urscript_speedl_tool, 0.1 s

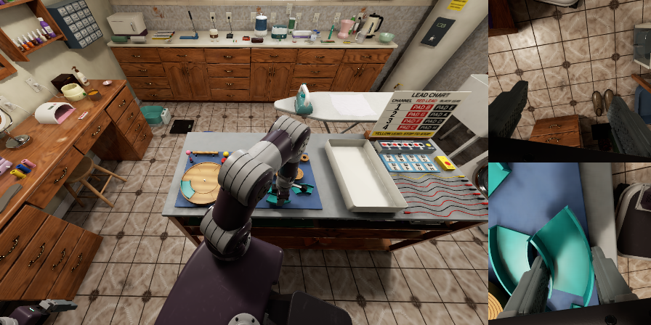R 172 787 387, 0 100 0, -2 0 -100, 50. L -509 631 -69, 0 100 0, -36 0 -93, 94. Base. Head -69 52. Camera 852, 0 79 61, 100 0 0

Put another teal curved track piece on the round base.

speedl(in_tool([-0.189, -0.046, -0.080, 0.01, 0.02, -0.67]), a=5) # right
rq_move(131) # right
speedl(in_tool([0.001, 0.003, 0.000, 0.00, 0.00, 0.00]), a=5) # left
rq_move(0) # left
set_base([0.000, 0.000, 0.00])
set_head([0.00, 0.00])
